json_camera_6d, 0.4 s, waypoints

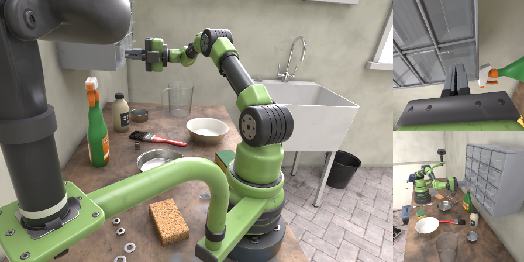R -208 -241 775, -99 -2 -12, -7 89 44, 2. Camera 466, 7 -89 -44
{"arm": {"position": [-0.208, -0.241, 0.775], "rotation": [-0.095, -0.447, 0.890, -0.070, 0.895, 0.442], "gripper": 0.002}}

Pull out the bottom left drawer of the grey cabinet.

{"arm": {"position": [-0.141, -0.240, 0.783], "rotation": [-0.095, -0.445, 0.891, -0.069, 0.896, 0.440], "gripper": 0.000}}
